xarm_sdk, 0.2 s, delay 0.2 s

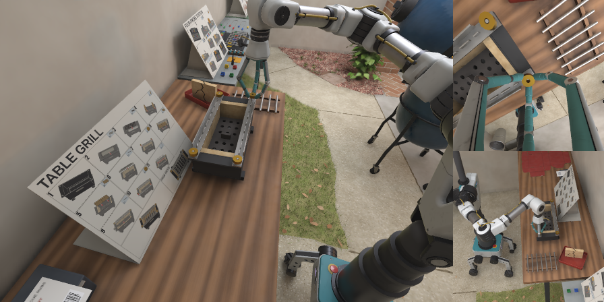R 600 -327 1007, -1 0 -100, -83 -56 1, 20, tips 0 -17 198, 14 9 199, -13 8 199. Base. Camera 447 443 1462, 22 -68 -70, -94 -34 3
arm.set_servo_cartesian([600.0, -327.4, 1006.5, 179.6, 0.5, -56.0])
arm.set_gripper_position(99)
arm.move_thumb(0.0, -17.5, 198.4)
arm.move_index(14.0, 8.6, 198.8)
arm.move_middle(-13.3, 8.5, 199.0)
base.move(0.0, 0.0, 0.0)

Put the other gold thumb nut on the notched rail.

arm.set_servo_cartesian([599.9, -327.2, 996.6, 179.6, 0.5, -55.7])
arm.set_gripper_position(25)
arm.move_thumb(0.0, 0.7, 192.3)
arm.move_index(-7.7, -6.9, 188.8)
arm.move_middle(8.5, -7.0, 188.9)
base.move(0.1, 0.1, 0.0)
